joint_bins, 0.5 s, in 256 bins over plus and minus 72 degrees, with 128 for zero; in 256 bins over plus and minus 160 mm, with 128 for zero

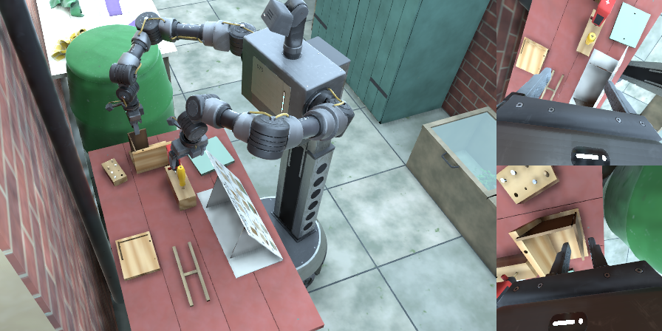R joints 86 54 -103 95 -74 -4 141, 499 -421 146, 0 0 -100, -19 -98 0, 34. L joints 117 15 -104 103 -61 23 -87, 500 32 378, 0 -26 -97, -100 0 0, 101. Torso joints 836. Base. Camera 990 997 1576, -40 -52 -75, -81 58 4

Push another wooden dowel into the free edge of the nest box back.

133 128 123 130 129 130 130 79 128 128 128 128 128 128 128 233 127 128 128 128
